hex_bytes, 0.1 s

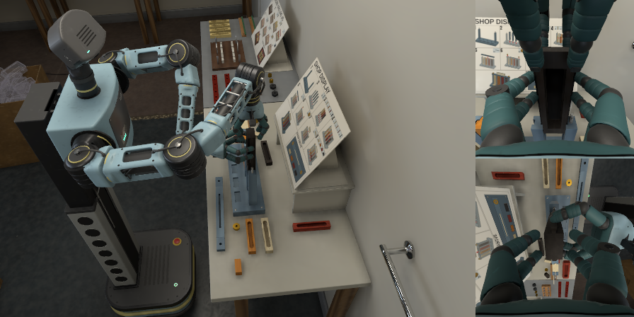R 11 812 871, 0 100 0, -100 0 -8, 42, tips 19 -29 131, 19 29 131, -19 29 131, -19 -29 131. L 4 868 870, 99 8 8, 8 0 -100, 51, tips 18 34 131, 19 -34 131, -19 -34 131, -19 33 131. Base. Camera 1180, -3 73 68, 100 4 0

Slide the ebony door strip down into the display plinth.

800800800800800800AFB8008548008007B08008007B2800800857800800800800800800800ACC800800800800800800800800800800800800800800800
